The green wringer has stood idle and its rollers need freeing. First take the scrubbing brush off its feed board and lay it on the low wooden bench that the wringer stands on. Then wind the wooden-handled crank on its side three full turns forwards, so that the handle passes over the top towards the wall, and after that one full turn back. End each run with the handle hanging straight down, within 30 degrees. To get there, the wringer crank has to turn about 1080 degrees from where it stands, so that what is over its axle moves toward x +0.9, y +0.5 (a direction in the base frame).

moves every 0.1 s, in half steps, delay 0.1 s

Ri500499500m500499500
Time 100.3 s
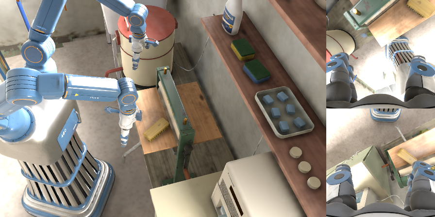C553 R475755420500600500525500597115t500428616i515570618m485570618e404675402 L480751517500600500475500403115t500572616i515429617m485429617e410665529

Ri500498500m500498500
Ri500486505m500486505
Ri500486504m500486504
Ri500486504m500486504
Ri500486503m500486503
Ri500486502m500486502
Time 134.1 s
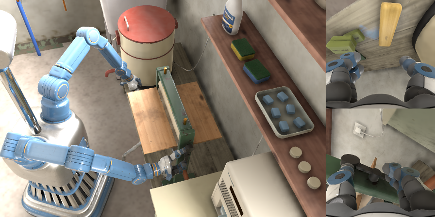C553 R533831423595501530511592462059t500435619i510513613m485521617e426777397 L471894584547588498505500600073t500549616i515453618m484453617e408779579

R484520494499502510500
R454544483501502508500
R435568472501500508500
R428576468
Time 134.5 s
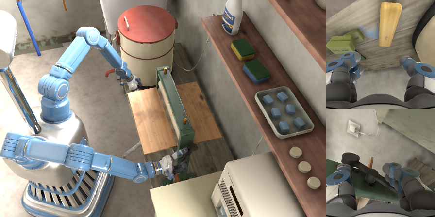C553 R530836421595508529504592462065t500429616i510513613m485521617e425776395 L471894584547588498505500600073t500549616i515453618m484453617e408779579

R431580471502500504500
R444586474
R461590478503498503500
R487590487e514572499
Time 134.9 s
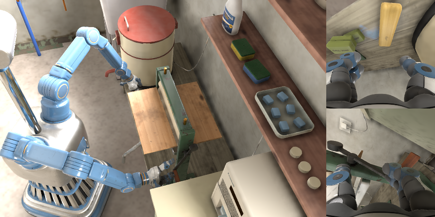C553 R516854415595510529501593463066t500428616i510513613m485521617e425785389 L471894584547588498505500600073t500549616i515453618m484453617e408779579

R512582495503498500500
R534564503
R547546506
R555514512
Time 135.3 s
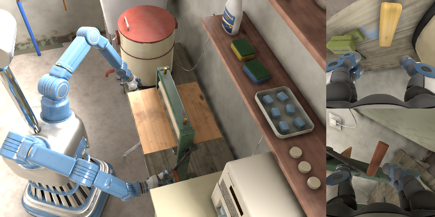C553 R519870414595510531502594465066t500428616i510513613m485521617e428798391 L471894584547588498505500600073t500549616i515453618m484453617e408779579

R551490514500498500500
R532472509
R506462502
R474454494
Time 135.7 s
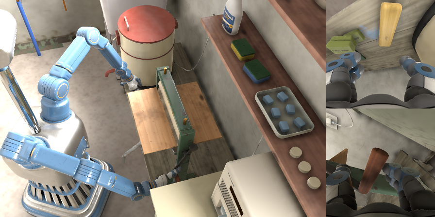C553 R529868416594510532502594465066t500428616i510513613m485521617e429802395 L471894584547588498505500600073t500549616i515453618m484453617e408779579

R448450488
R429436482
R423424483498502499500e473398473
R429412485i501490496
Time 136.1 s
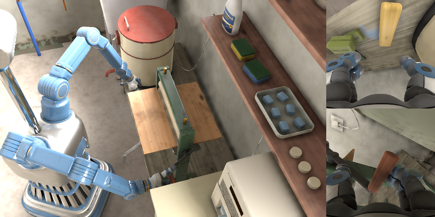C553 R519860413594511531501594465071t500428616i508522617m485521617e426789389 L471894584547588498505500600073t500549616i515453618m484453617e408779579

R442402491497500497500i500490495
R460394495497498497500i499490495
R473390501497498497500
R488388508
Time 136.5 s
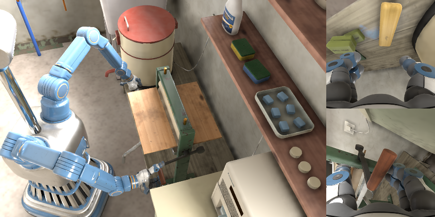C553 R505842410595511530500593463069t500428616i508520615m485521617e418767385 L471894584547588498505500600073t500549616i515453618m484453617e408779579

R504386514497498500500
R520390520
R533394523498496499500
R548402524
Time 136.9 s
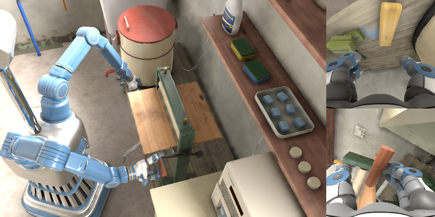C553 R506816411595512530500592462068t500428616i509517614m485521617e406748388 L471894584547588498505500600073t500549616i515453618m484453617e408779579

R561410527497498500500
R574420533496498499500
R583432538
R591450537
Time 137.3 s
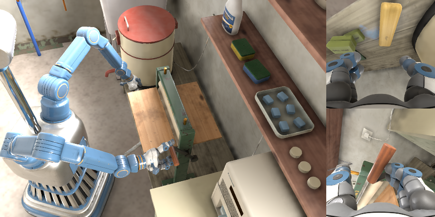C553 R518800415594513531501592460068t500428616i509517614m485521617e406745391 L471894584547588498505500600073t500549616i515453618m484453617e408779578

R596460538500498497500
R600468540
R602470541501500496500
R593476539501500493500
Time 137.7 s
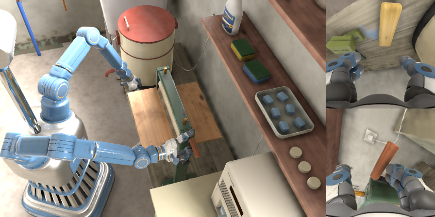C553 R538793422594513531501591459070t500428616i507521616m485521617e416755397 L471894584547588498505500600073t500549616i515453618m484453617e408779578

R581480531501500490500e555594543
R559492523i503482493e541578548
R536508517502500491500i503484494e528558539
R519524505m501502501
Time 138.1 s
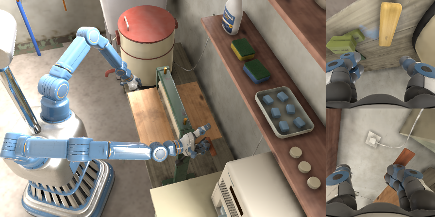C553 R555790428595510531504591460068t500428616i506519614m485520617e427772405 L471894584547588498505500600073t500549616i515453618m484453617e408779578

Rm500504502
Rm499508503
Rm498512504
Rm497513504
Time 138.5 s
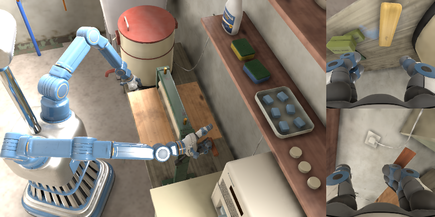C553 R557793428595507531506592460064t500428616i507512612m486518616e429777407 L471894584547588498505500600073t500549616i515453618m484453617e408779579

R497522497498500499500m496513504
R490542497500500497500m496513504
R474568491501500496500m497510503
R456584487501500493500m500505502
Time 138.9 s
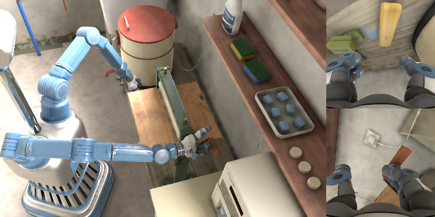C553 R556796428595506531507592460068t500428616i506512612m483525619e429777405 L471894584547588498505500600073t500549616i515453618m484453617e408779579

R446586481501500493500m502495498
R441584480501500493500m503491497
R441584480501500493500
R441582480502498494500m501494498
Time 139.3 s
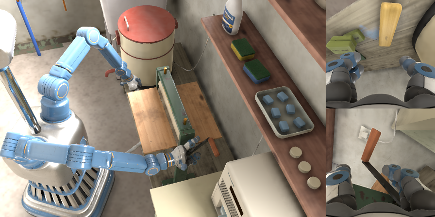C553 R543817424595500531512591461068t500428616i506512612m484525619e426777396 L471894584547588498505500600073t500549616i515453618m484453617e408779579

R440582481502498494500
R442582482501498493500
R443584484501498493500
R445586485501498493500
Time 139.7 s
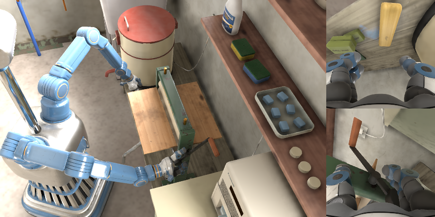C553 R532833420595496532517591462066t500428616i506512612m484522618e426782391 L471894584547588498505500600073t500549616i515453618m484453617e408779579

R449590486502498494500
R455594488502498494500e504570493
R471590494501500493500
R492582501501500493500
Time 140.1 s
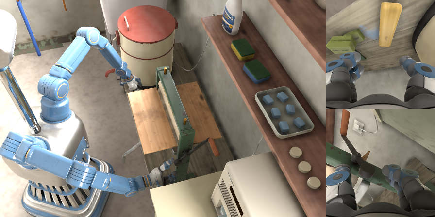C553 R521853417594491533521591463066t500428616i506512612m484521617e426795387 L471894584547588498505500600073t500549616i515453618m484453617e408779579

R518572507501502496500
R540560515501502498500
R554534519
R559512520
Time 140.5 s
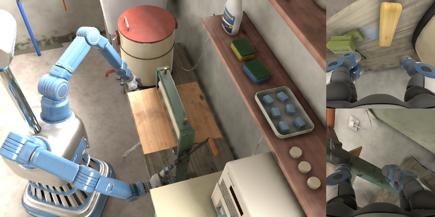C553 R524869419594487532525590464066t500428616i506512612m484521617e427814393 L471894584547588498505500600073t500549616i515453618m484453617e408779579

R547488516502502501500
R528472510
R499456502
R471448491
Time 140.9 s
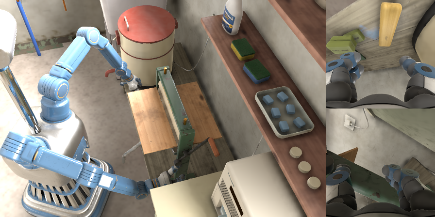C553 R533868422594487532524590465066t500428616i506512612m484521617e428820400 L471894584547588498505500600073t500549616i515453618m484453617e408779579

R455424486502500501500e499390452
R452398483503500503500e492374454 Le500498500
R469386490503500503500e487380466
R491392498502500507500e484394482
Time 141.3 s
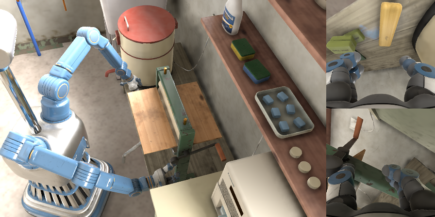C553 R524856420594490532522591464058t500436619i506512612m484521617e427800390 L471894584547588498505500600073t500549616i515453618m484453617e408779579

R518400507501500508500
R538408511499502510500
R544430513501502508500
R539458512502502507500
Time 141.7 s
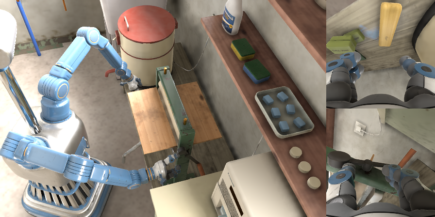C553 R527836421595497531515591462057t500437619i506512612m484521617e425781390 L471894584547588498505500600073t500549616i515453618m484453617e408779579

R526484509502502507500
hold
hold
hold
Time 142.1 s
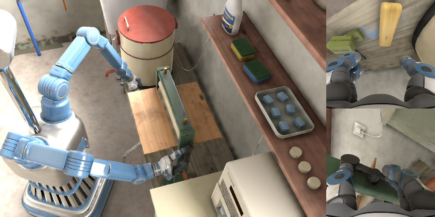C553 R532831422595500530512592463061t500433618i506512612m484521617e425779392 L471894584547588498505500600073t500549616i515453618m484453617e408779579

R490512497499500502500
R477530494496500505500
R474552491496500507500
R479562490495500506500
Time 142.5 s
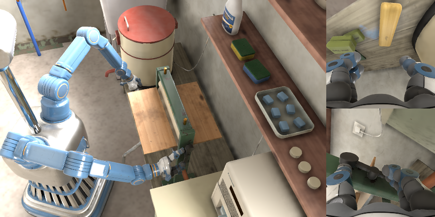C553 R529835421595502531511592461065t500429616i506512612m484521617e425780391 L471894584547588498505500600073t500549616i515453618m484453617e408779579

R482580493494500508500
R487594494492500509500
R494594495491500508500
R501584496491500508500
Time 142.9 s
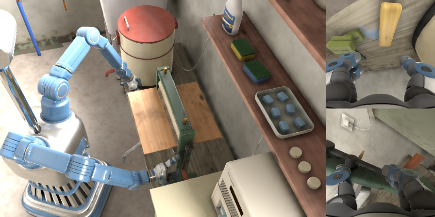C553 R526850420595508530506590457066t500428616i506512612m484521617e427787391 L471894584547588498505500600073t500549616i515453618m484453617e408779579

R511564499494500508500
R519544503494500508500
R525528508495502506500
R532516509496502507500
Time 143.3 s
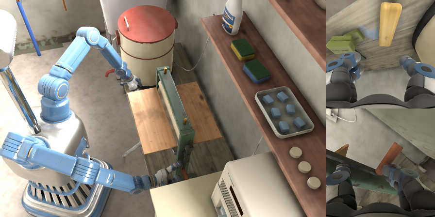C553 R529866420594516530501588452066t500428616i506512612m484521617e429799395 L471894584547588498505500600073t500549616i515453618m484453617e408779579

R545504512496502507500
R560492519496502507500
R570478522497502510500
R569464524497502510500
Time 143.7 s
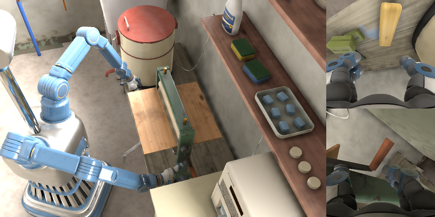C553 R537867422594520529497587450068t500426614i506512612m484521617e430804399 L471894584547588498505500600073t500549616i515453618m484453617e408779579

R557456519497504510500
R545450514496504507500
R526450506498502506500
R509460502499502504500
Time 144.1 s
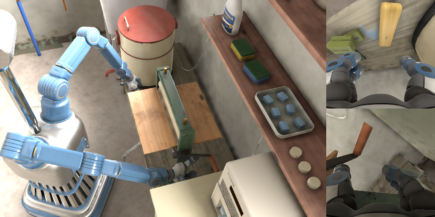C553 R549860425593525528492585448066t500428615i506512612m484521617e432807407 L471894584547588498505500600073t500549616i515453618m484453617e408779579

R503472500
hold
hold
hold
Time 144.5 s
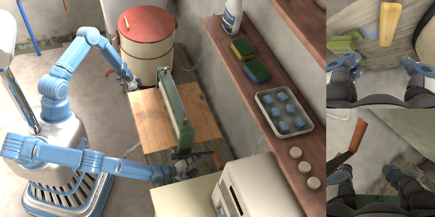C553 R550856426592527527490584447063t500431617i506512612m484521617e432803407 L471894584547588498505500600073t500549616i515453618m484453617e408779579

R485494496502500501500
R465498492
R435498482499498502500
R411494472497496500500
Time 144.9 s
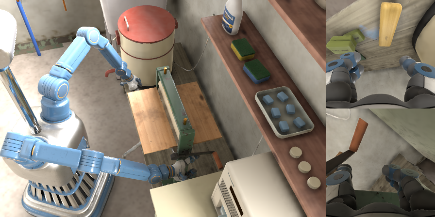C553 R545855425592528528490584447065t500429616i506512612m484521617e431793402 L471894584547588498505500600073t500549616i515453618m484453617e408779579

R401490466497496500500
R396490468497496500500e471420460
R399482470497496500500e469426466
R405472470499496502500e464430465
